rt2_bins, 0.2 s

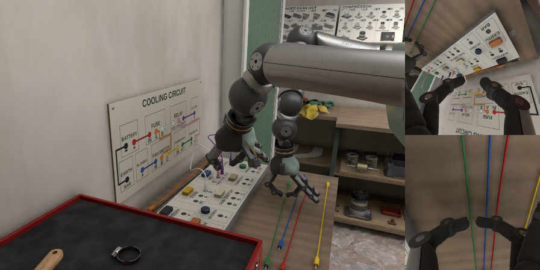R 412 23 36, -8 0 -100, -99 6 8, 9, tips 0 -14 129, 23 101 131, 0 12 131, -23 100 131. L 552 282 236, 28 -48 -83, 78 62 -9, 24, tips 0 22 145, 23 -102 129, 0 -20 146, -23 -102 129. Base. Camera 381 1023 544, 29 -91 -29, -95 -30 1

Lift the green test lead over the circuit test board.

0 128 128 128 128 128 128 237 128 128 128 128 128 128 128 128 128 128 128 128 129 128 128 128 128 128 207 128 128 128 128 128 128 128 128 128 128 128 128 128 128 128
